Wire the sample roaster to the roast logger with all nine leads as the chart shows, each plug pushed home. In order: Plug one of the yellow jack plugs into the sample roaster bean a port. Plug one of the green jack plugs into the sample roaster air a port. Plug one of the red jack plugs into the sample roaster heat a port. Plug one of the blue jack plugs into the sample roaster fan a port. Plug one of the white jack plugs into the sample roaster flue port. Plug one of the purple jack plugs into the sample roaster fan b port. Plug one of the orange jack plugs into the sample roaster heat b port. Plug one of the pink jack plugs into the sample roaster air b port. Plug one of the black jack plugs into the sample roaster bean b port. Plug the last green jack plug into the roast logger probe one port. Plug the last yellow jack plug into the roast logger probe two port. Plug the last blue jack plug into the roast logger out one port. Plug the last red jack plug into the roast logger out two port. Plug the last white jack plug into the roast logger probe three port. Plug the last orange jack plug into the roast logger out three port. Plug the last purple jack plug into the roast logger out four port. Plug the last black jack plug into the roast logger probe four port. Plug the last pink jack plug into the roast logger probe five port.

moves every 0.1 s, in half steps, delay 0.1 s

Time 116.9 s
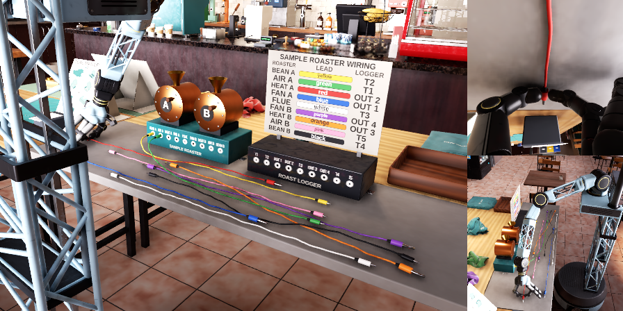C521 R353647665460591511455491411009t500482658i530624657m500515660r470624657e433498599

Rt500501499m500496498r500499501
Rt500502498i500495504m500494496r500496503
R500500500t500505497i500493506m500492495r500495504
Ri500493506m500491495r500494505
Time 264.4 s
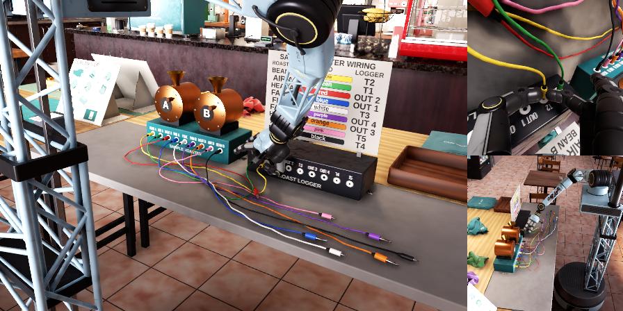C521 R529635579480576561430445546004t500484659i530594677m500511661r470593677e535505451

hold
Rt500510494i500500499m500486492r500501499
Rt500514491i500501499m500480488r500502499
R501500503t500516489m500477484
R503500507t500517488m500474482
R507500509t500519487m500472480
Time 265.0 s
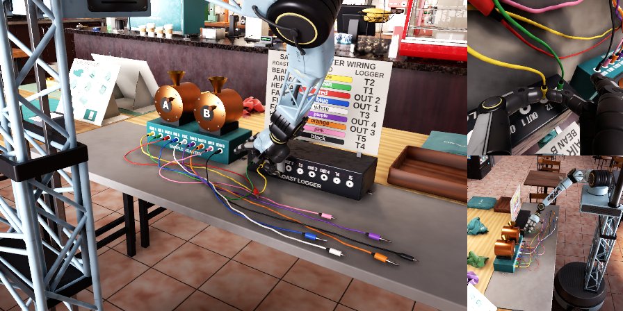C521 R530635579480576561430445546004t500484659i530595676m500511661r470595676e535505451

R507500509r500499500
R505500508t500519486
hold
hold
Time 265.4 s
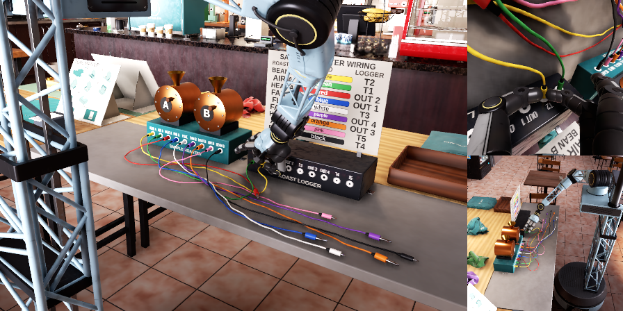C521 R530635580480576561430445546004t500484659i530595676m500511661r470594676e535505452

R501500503t500510493m500485491
R502500501t500500501m500499500
R500500500t500499500m500501500
hold
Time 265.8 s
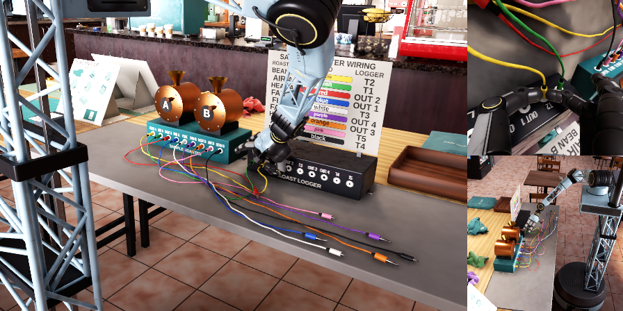C521 R530635580480576561430445546004t500484659i530595676m500511661r470594676e535505452

Rt500498500m500502500
R498500499502500501500t500498500m500502500
R494504494504500500500t500495500i500502499m500505500r500502499
R489508491507502500500t500495499i500515492m500507499r500514493
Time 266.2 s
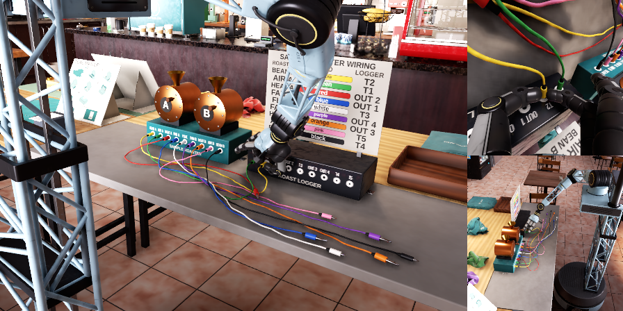C521 R530635580480576562430445545007t500482659i530595676m500512661r470594676e535505451

R483512490510502499500t500497499i500520489r500517491
R485512491509502501500t500500499i500520488r500520488
R490508494506502501500i500515489m500501500r500518488
R498502496i500510492
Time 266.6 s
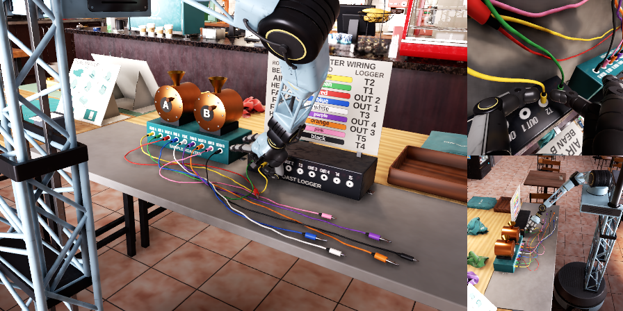C521 R528637579481573566430443543017t500478658i530614666m500519660r470610668e530512445

Ri500506494r500508494
Rt500502500i500504496m500498500r500504497
Rt500505500m500495500
hold
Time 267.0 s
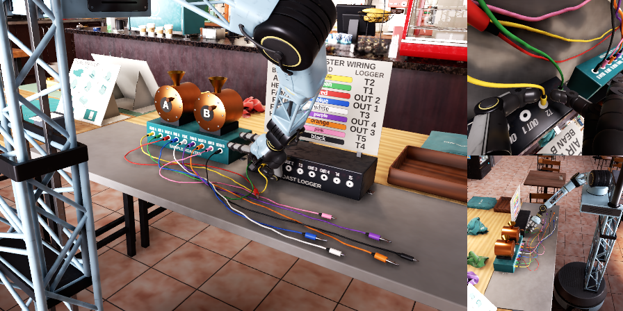C521 R527637578481572567431442543016t500479658i530621660m500518660r470624658e529514443

Rt500504500m500495500
Rt500504500m500495500
Rt500499500m500495500
Rm500498500
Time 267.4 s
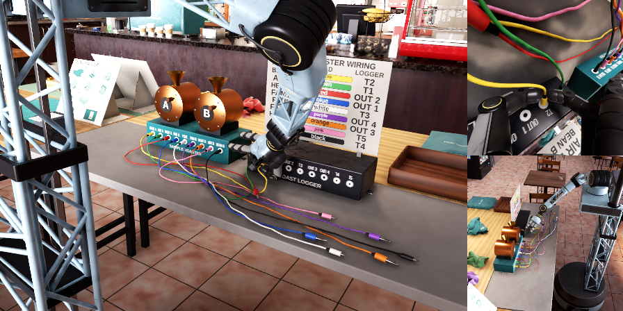C521 R527637578481572567431442543006t500484658i530620661m500513660r470625657e529514443

Rt500505497i500503497m500492495r500497502
Rt500512493i500499500m500484489r500493506
Rt500516490i500496503m500477484r500493506
Rt500516490i500495504m500476484r500492506
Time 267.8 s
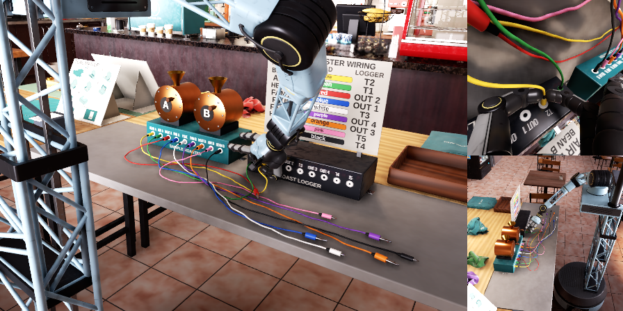C521 R527637578481572567431442543002t500485657i530618663m500510659r470622659e529514443

R501500505i500496503m500476484r500492506
R506500510t500516491i500497502r500492506
R508498514t500516490m500475483r500492505e509494517
R511498516501500498500i500499501r500492505e512490523
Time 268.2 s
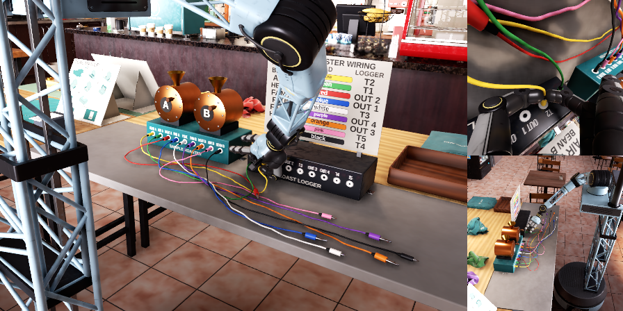C521 R527638579481572567431442543000t500486656i530609669m500509658r470612667e529514444

R514498520r500492505e511492525
R513500522r500492505e509494524
R511498516
hold
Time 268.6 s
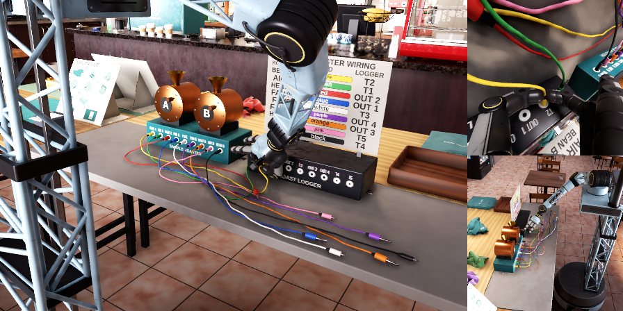C521 R528638580481572567431442543000t500486656i530608670m500510658r470603673e531512446

hold
R507496509t500514492i500501499m500478486r500502499
R502496504t500506497i500508494m500489494r500512493
R502498501t500496500i500513490m500504500r500515490
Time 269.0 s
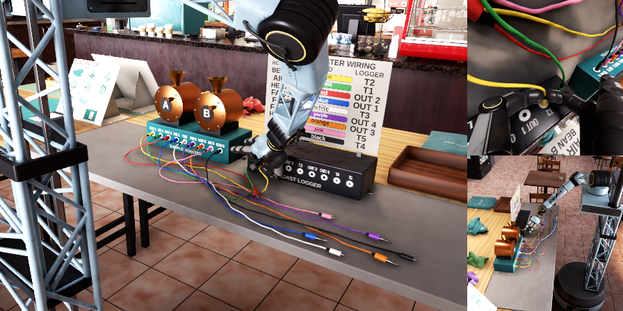C521 R528638580482572567431442543000t500486656i530608670m500509658r470600675e531512446

Rt500493502i500514489m500509502r500521485
R502498501t500493502i500510491m500511502r500516488
R500496500t500494502
R501490491t500497501m500503501
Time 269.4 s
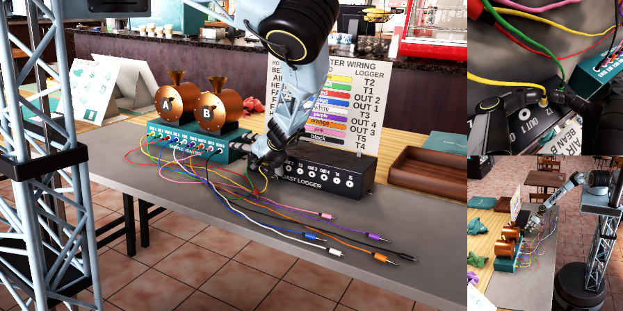C521 R528637580482572567431442543013t500481657i530622659m500517660r470621660e531511446

R501482479t500499500r500502498
R501470459t500501500m500499500
R500464442500502500500t500501500
R505470433497510498500r500503497e503444455
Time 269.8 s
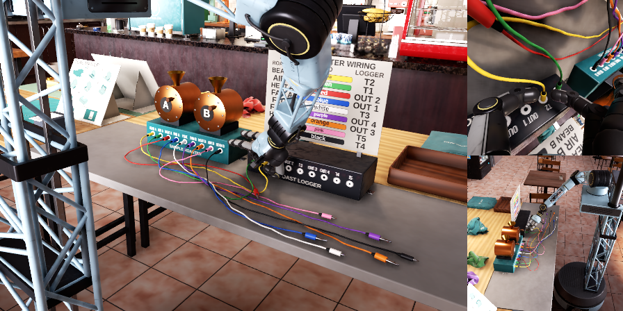C521 R528635577482572567431442543019t500478658i530624657m500520660r470623659e532508443

R510484432495518497500e521416489
R513492435494522494500
R515496437494526494500e545376569
R514494438492528493500e540384589
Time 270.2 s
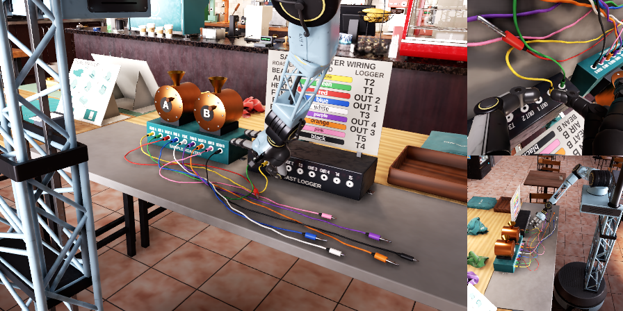C521 R530630562491574567434445552017t500479658i530624657m500519660r470622659e535491440

R515494439491530492500e530404590
R515496437489534491500
R516498426486544492500
R520498416482552491500
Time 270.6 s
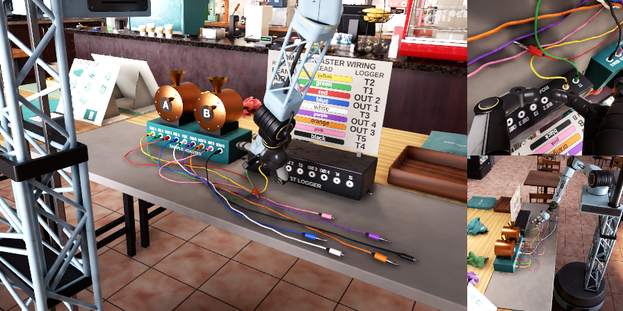C521 R534629549508577563445451567017t500479658i530624657m500519660r470622659e542472455

R521498415479556492500
R520500416478556494500e505470570
R521502417477556496500e503476558
R520502416478558498500
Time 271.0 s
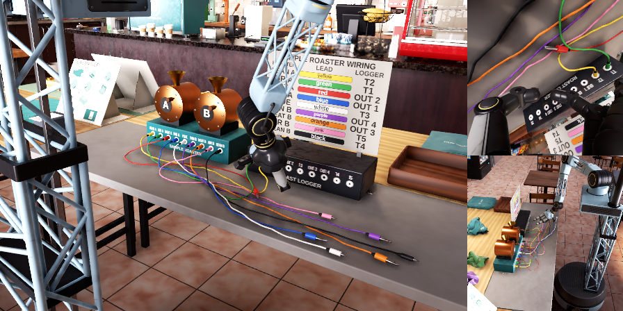C521 R539628532532583546472462588017t500479658i530624657m500519660r470622659e543462469

R520502419477558500500
R521504417477556503500e499484548
R522506413478556506500e498488538
R525508408480556507500e499486525
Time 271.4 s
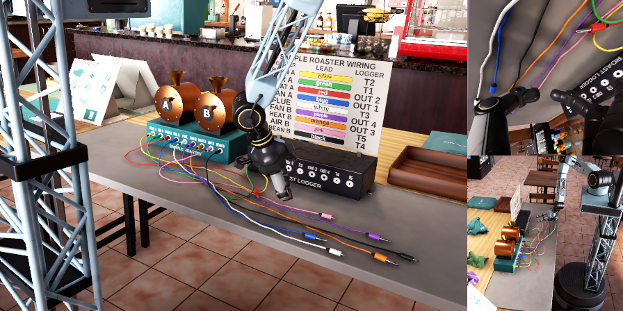C521 R544628514544588518508476597017t500479658i530624657m500519660r470622659e544458477

R527508404481552508500e499486518
R525510412486542508500
R519508430489530507500
R511506455494518506500
